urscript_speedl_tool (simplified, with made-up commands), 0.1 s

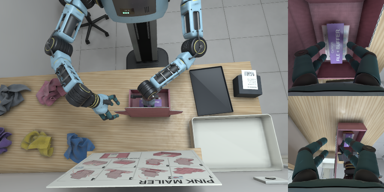R -210 765 153, 34 94 -7, 1 7 100, 42, tips 19 -29 131, 19 29 131, -19 29 131, -19 -29 131. L -47 921 224, 0 100 0, 3 0 100, 51, tips 19 34 130, 19 -34 131, -19 -33 131, -19 33 131. Base. Camera 1793, -8 96 27, 100 9 0

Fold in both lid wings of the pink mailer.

right: speedl(in_tool([0.000, 0.000, 0.000, 0.00, 0.00, 0.00]), a=5)
right: rq_move(159)
right: set_thumb([0.000, 0.000, 0.000])
right: set_index([0.000, 0.000, 0.000])
right: set_middle([0.000, 0.000, 0.000])
right: set_ring([0.000, 0.000, 0.000])
left: speedl(in_tool([-0.063, 0.017, -0.141, 0.14, -0.05, 1.33]), a=5)
left: rq_move(138)
left: set_thumb([0.000, 0.000, 0.000])
left: set_index([0.000, 0.000, 0.000])
left: set_middle([0.000, 0.000, 0.000])
left: set_ring([0.000, 0.000, 0.000])
set_base([0.000, 0.000, 0.00])
